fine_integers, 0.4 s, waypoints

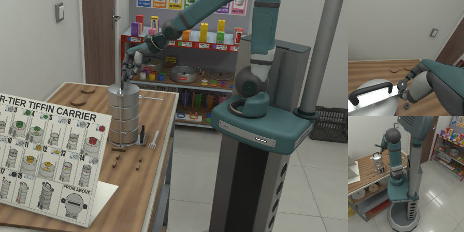R 234 -409 1146, 43 -9 -90, -19 -98 1, 10, tips 13 29 123, 15 64 125, 7 44 65. Base. Camera 1176 459 1620, -74 -51 -45, -59 80 6
23442,-40910,114594,30042,-2831,6861,989,1269,2906,12349,1531,6437,12489,678,4352,6464,0,0,0

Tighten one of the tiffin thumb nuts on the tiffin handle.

23451,-40958,114518,28543,-4790,9167,1546,1267,2568,12349,1502,6810,12498,678,4355,6588,5,-2,1
